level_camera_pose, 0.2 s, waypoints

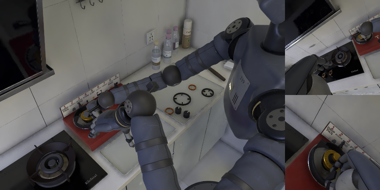R -265 912 832, -2 100 3, -72 -3 69, 10, tips 15 31 124, 15 66 125, 7 45 63, -10 43 56, -22 42 50. L -101 590 462, 0 100 0, 88 0 -48, 96, tips 15 12 123, 21 -106 124, 4 -106 125, -13 -107 122, -28 -104 102. Base. Camera 1026, -2 67 74, 100 3 0
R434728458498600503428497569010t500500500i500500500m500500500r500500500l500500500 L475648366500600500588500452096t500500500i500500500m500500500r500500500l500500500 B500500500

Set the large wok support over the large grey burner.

R434728458498600503428496569012t500498500i500502500m500499501l501499501
